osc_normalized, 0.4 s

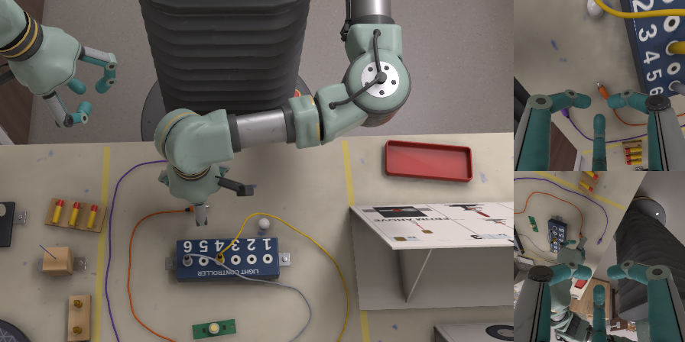R 399 -198 283, -1 35 -94, -99 16 6, 26, tips 0 -21 132, 18 10 133, -18 10 132. L 473 -57 47, 0 0 -100, 99 15 0, 27, tips 0 21 133, 19 -11 133, -19 -11 133. Base. Camera 840 8 1055, -38 4 -92, 3 100 3

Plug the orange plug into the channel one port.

[0.002, 0.000, -0.001, 0.000, 0.000, 0.000, 0.64, 0.000, 0.000, 0.000, 0.000, 0.000, 0.000, 0.000, 0.000, 0.000, 0.001, -0.003, -0.221, 0.000, 0.000, 0.000, 0.63, 0.000, 0.000, 0.000, 0.000, 0.000, 0.000, 0.000, 0.000, 0.000, 0.000, 0.000, 0.000]
